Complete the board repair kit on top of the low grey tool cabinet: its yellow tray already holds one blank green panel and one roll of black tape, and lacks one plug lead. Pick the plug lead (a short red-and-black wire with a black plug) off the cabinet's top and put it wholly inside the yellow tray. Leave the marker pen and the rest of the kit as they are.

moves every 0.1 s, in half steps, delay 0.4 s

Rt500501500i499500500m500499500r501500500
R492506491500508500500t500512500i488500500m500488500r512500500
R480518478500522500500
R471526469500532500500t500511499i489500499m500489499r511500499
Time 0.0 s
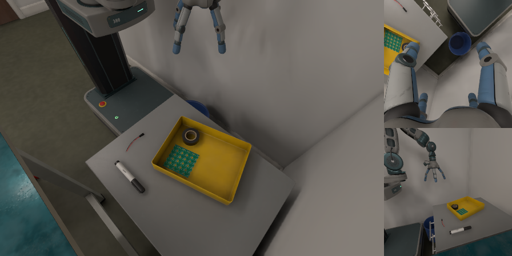C557 R506583386500600500567500574160t500407658i593500658m500593658r407500658e453478413

R468526466500536500500t500511499i490500499m500490499r510500499
R468524466500538500500t500512500i489500500m500489500r511500500
R471522469500538500500t500512500i488500500m500488500r512500500
R472520471500536500500t500513500i488500500m500488500r512500500
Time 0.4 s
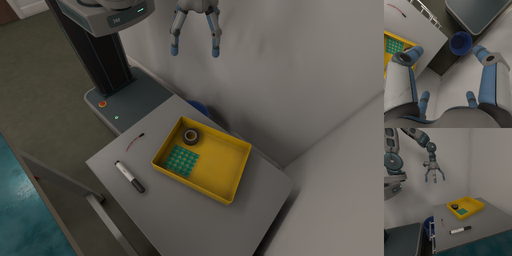C557 R504586383500600500575500566146t500418658i583500658m500583658r417500658e453478412

R472520471500536500500t500512500i488500500m500488500r512500500
R475520472498536501500t500512500i488500500m500488500r512500500
R475518472498536501500t500512500i488500500m500488500r512500500
R475518474500536500500t500512500i488500500m500488500r512500500
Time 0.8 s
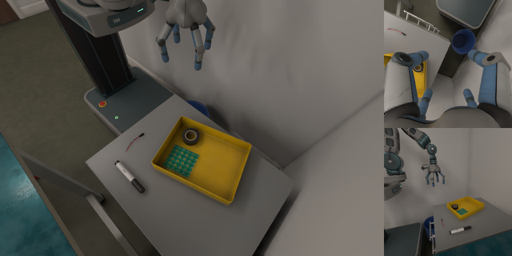C557 R497591376500600500590500543119t500432657i570500658m500570658r430500658e453479409

R473518473500538500500t500512500i488500500m500488500r512500500
R475518472500538500500t500512500i488500500m500488500r512500500
R475516474500536500500t500512500i488500500m500488500r512500500
R477516473500536500500t500512500i488500500m500488500r512500500
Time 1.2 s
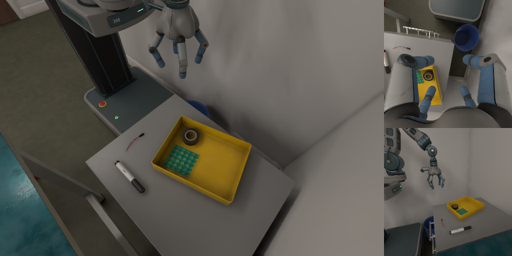C557 R491595370500600500599500517089t500448657i556500658m500556658r444500658e453479405

R476516476498536501500t500512500i487500500m500487500r513500500
R476516476498536501500t500512500i487500500m500487500r513500500
R476516476500536500500t500505500i487500500m500487500r513500500
R477516473499538498500t500504500i494500500m500494500r506500500
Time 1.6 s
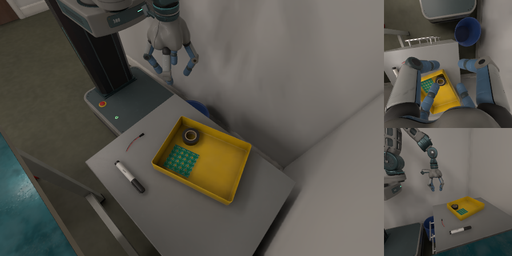C557 R486599364500600501599500488060t500463658i542500658m500542658r458500658e453480401

R475518474500538500500i495500500m500495500r505500500
R476518476500536500500t500506498i494500497m500494497r506500497
R476518476500536500500t500501499i498500499m500498499r502500499
R476516476498536501500t500499500i499500500m500499500r501500500
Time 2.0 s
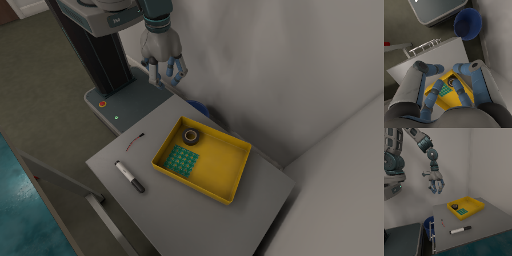C557 R481603358500600500592500461034t500475658i527500658m500527658r473500658e454482396

R476516476498536501500t500498501
R478518475500536500500
R475520474500538500500
R475520474500536500500
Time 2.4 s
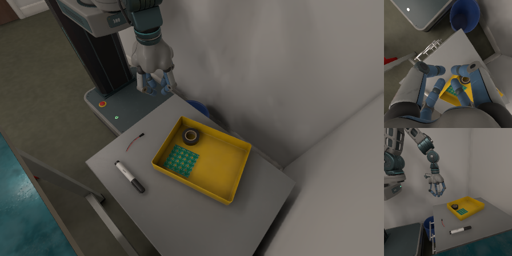C557 R476606353500600500578500437026t500478656i523500656m500523656r477500656e453483391

R476520476500536500500
R476522476500536500500
R475524474498536501500
R475526474498536501500
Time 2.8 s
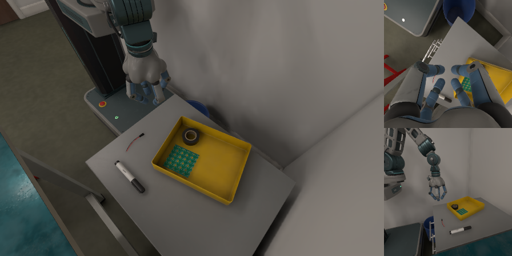C557 R470611347500600500558500418028t500477657i523500657m500523657r477500657e453486385

R475528474499536498500
R475532474499538498500
R475534472500538500500
R475540474500536500500
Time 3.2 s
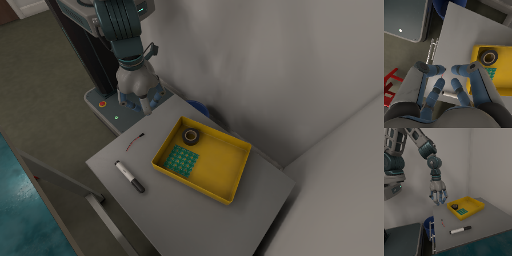C557 R465616342500600500533500406028t500477657i523500657m500523657r477500657e452489379

R476544476498532501500
R482548479498524501500
R487550486
R492544491
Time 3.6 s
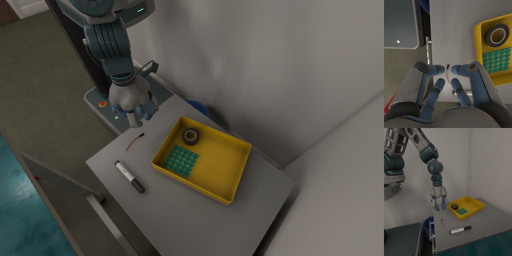C557 R460623336500600500506500400028t500477657i523500657m500523657r477500657e450494371

R496532495
R500518500
R500508500
hold
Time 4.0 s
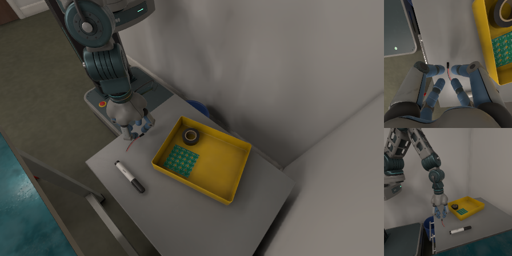C557 R456634332500600500491500400028t500477657i523500657m500523657r477500657e449502363

hold
hold
R500502500
R498506501
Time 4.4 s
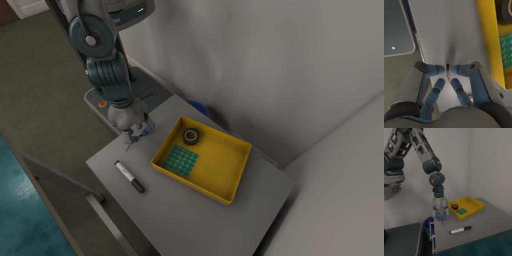C557 R456637332500600500492500400028t500477657i523500657m500523657r477500657e449506360

R498510501500502500500
R498512501
R500512500
R500512500
R500510500
R500510500
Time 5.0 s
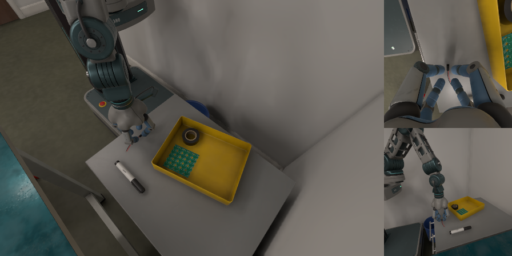C557 R456638332500600500491500400028t500477657i523500657m500523657r477500657e449507359

R500512500
R500512500
R500510500
R500500500
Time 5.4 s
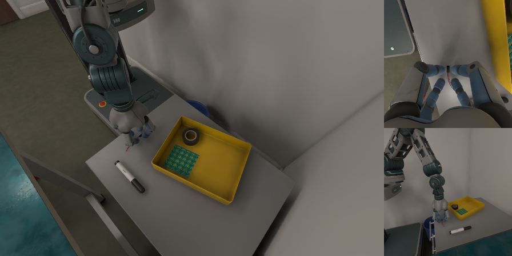C557 R456641332500600500491500400028t500477657i523500657m500523657r477500657e449509358

hold
hold
hold
hold
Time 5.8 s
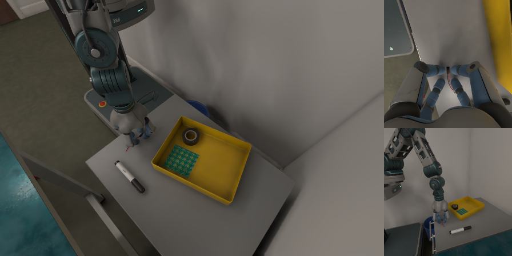C557 R456642332500600500491500400028t500477657i523500657m500523657r477500657e450510357

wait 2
R500502500t500504500i496500500m500495500r505500500
hold
Rt500505500i495500500
Rt500505500i495500500m500495500r505500500
Rt500505500i495500500m500495500r505500500
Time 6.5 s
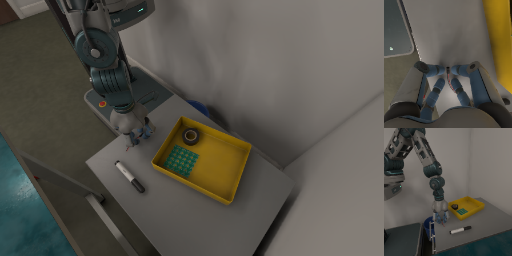C557 R456642332500600500491500400027t500477657i523500657m500523657r477500657e450510357

R500502500500502500500t500505500i495500500m500495500
Rt500505500i495500500m500495500r505500500
Rt500505500i495500500m500495500r505500500
Rt500505500i495500500m500495500r505500500
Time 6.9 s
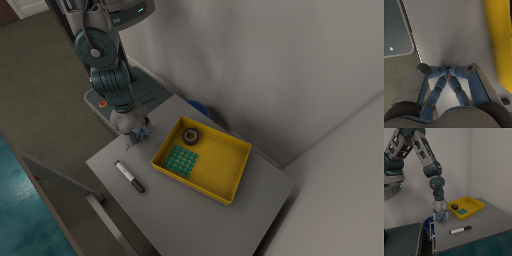C557 R456642332500600500491500400015t500483657i518500657m500517657r483500657e450510357

Rt500505500i495500500m500495500r505500500
Rt500506500i494500500m500494500r506500500
Rt500503498i497500498m500497498r503500498
Rt500514492i481500489m500480489r520500489
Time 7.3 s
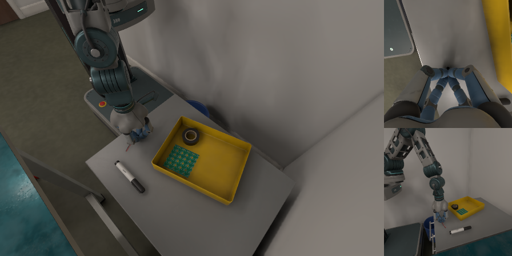C557 R456642332500600500490500400005t500488658i513500658m500512658r487500658e450510357

Rt500524485i466500476m500466476r534500476
Rt500529480i459500467m500458466r542500466
R500496500r541500467
R500486500m500460467
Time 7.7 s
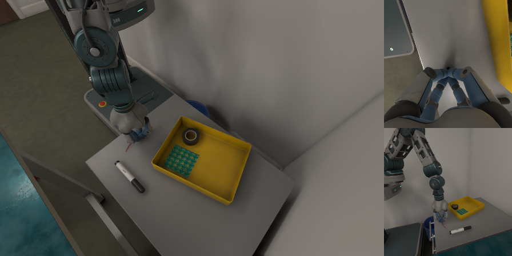C557 R456642332500600500490500400002t500490659i511500659m500511659r488500659e450510357

R500468500
R500454500
R500446500
R500448500
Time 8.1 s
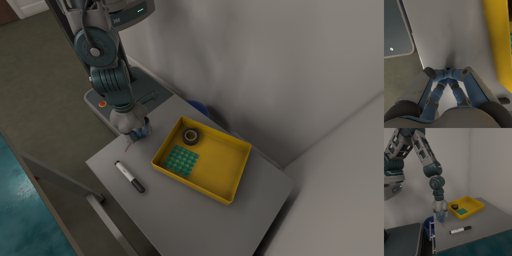C557 R456641332500600500490500400000t500492658i509500657m500509658r490500658e450510357

R501466502
R500488500
hold
hold
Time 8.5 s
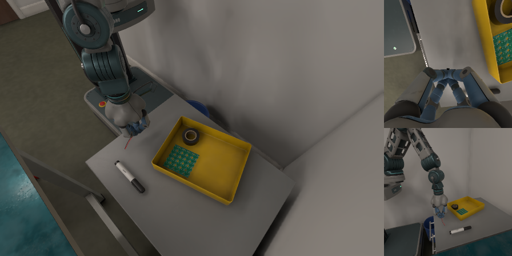C557 R456631332500600500490500400000t500492658i508500657m500509658r490500658e448503362

R515482494497492499500
R533462486494484501500
R555454480492476501500
R567456473487472501500
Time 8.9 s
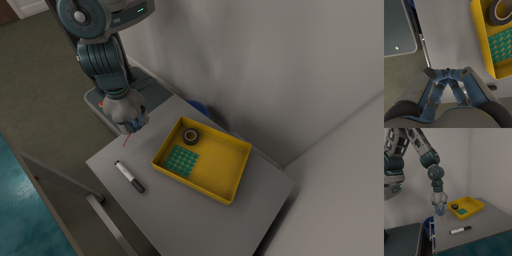C557 R456629332500600500490500400000t500492658i508500657m500509658r490500658e448500365

R572466471487468501500
R574478470488468503500
R575488472487468506500
R573494472487468506500
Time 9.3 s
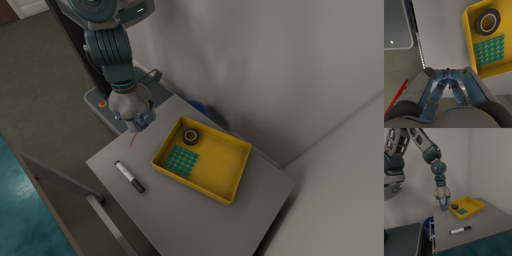C557 R464621328500600495504495400000t500492658i508500657m500509658r490500658e451496369

R570498471486468504500
R571500469485468505500
R572500471485468506500
R578502473486468508500
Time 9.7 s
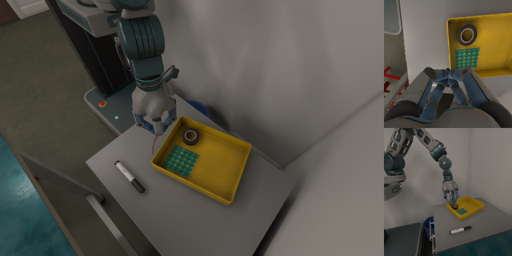C557 R480616322500599486527486405000t500492658i508500657m500509658r490500658e459496373

R578508468486470508500
R578520468486470508500
R570540471488474507500
R559558476490480507500
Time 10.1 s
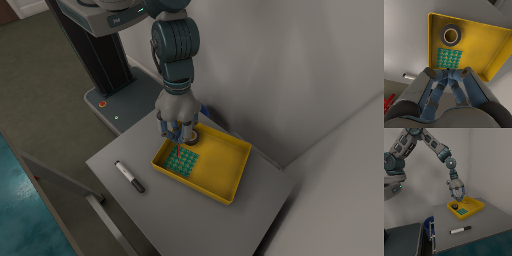C557 R496616315500597476550479416000t500492658i508500657m500509658r490500658e468501374

R538566483
R520566491498496501500
R507558497
R500548500
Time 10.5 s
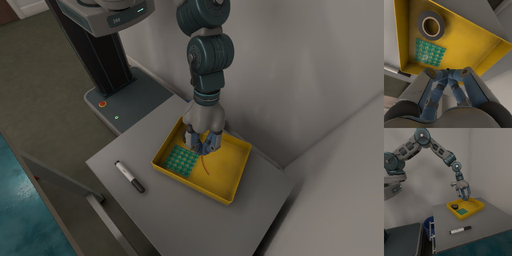C557 R512623308500595468568476430000t500492658i508500657m500509658r490500658e479511373

R498534501
R497524499
R499512498
hold
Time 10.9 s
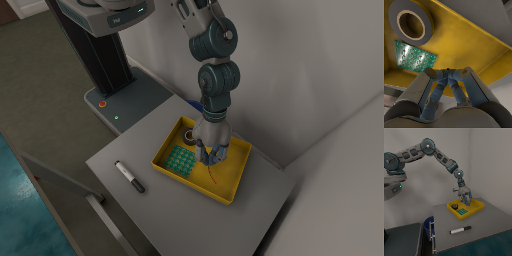C557 R516636307499594467570477433000t500492658i508500657m500509658r490500658e484524370

hold
Ri462500469m500461468r540500468
Rt500520486i471500478m500470477r530500477
Rt500503495i491500493m500491492r510500492
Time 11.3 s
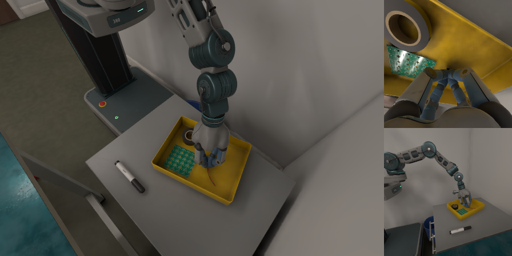C557 R516640307500594466570476433000t500492658i508500657m500509658r490500658e485529369

Rt500492500i507500500m500507499r494500499
Rt500491501i509500501m500508500r493500500
Ri507500501
hold
Rt500499500
R500498500
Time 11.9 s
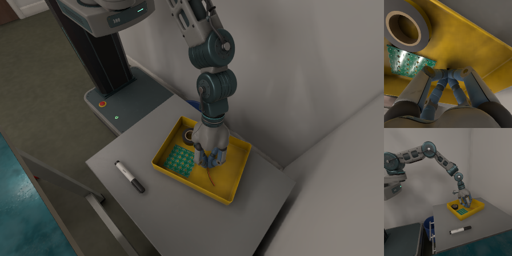C557 R516640307500594466570476433002t500490656i510500657m500511657r488500657e485528369

R500484500
R499464503t500495500i505500500m500505500r495500500
R497440503t500483500i517500500m500517500r483500500
R496422506t500479500i522500500m500521500r478500500
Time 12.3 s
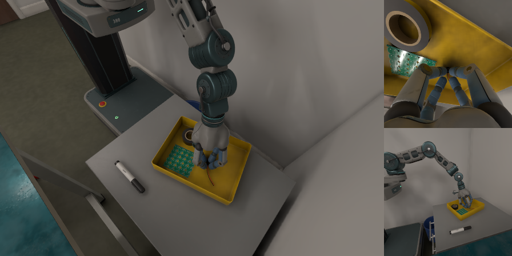C557 R516640307500594466570476433016t500483658i517500658m500517658r483500658e485528369

R491412510
R486410519500500500500
R481416526
R476426535
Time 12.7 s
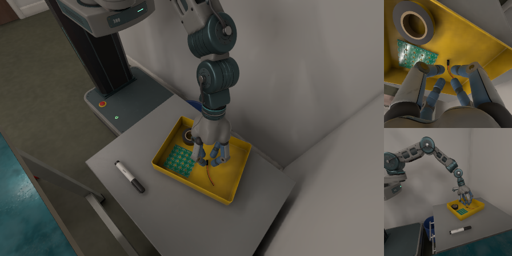C557 R515630307500594466570476433035t500472658i526500658m500526658r474500658e484522371

R473442538
R473458538
R474472535
R478480529
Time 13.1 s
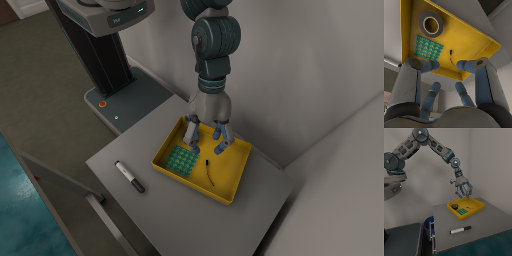C557 R512612312501594466570475433059t500461658i540500658m500539658r460500658e479507377

R488490516
R496498506
hold
hold
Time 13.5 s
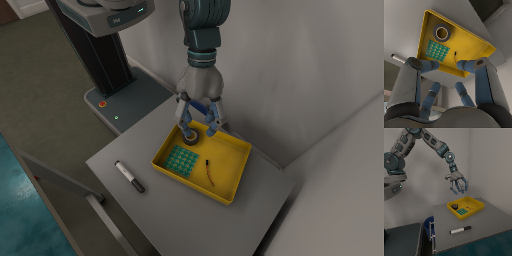C557 R506603319501594466570475433059t500461658i540500658m500539658r460500658e473496384

hold
hold
hold
hold
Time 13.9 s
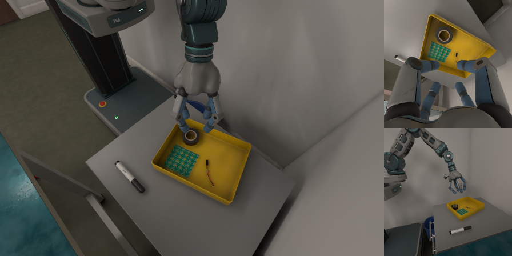C557 R505603321500594466570476433059t500461658i540500658m500539658r460500658e472494386

hold
hold
hold
hold
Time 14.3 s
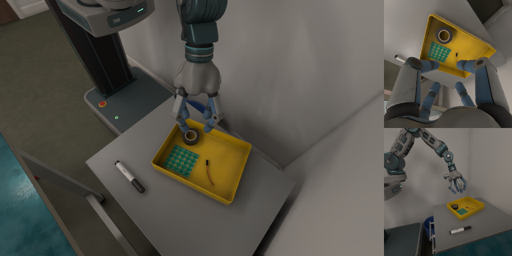C557 R505603321500594466570476433059t500461658i540500658m500539658r460500658e472494386

hold
hold
hold
hold
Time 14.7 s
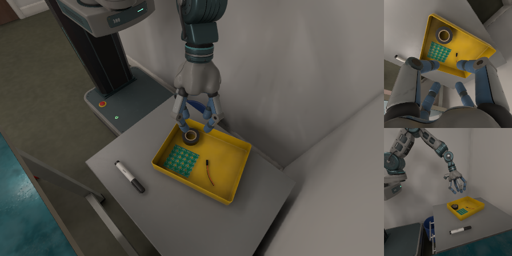C557 R505603321500594466570476433059t500461658i540500658m500539658r460500658e472494386

done
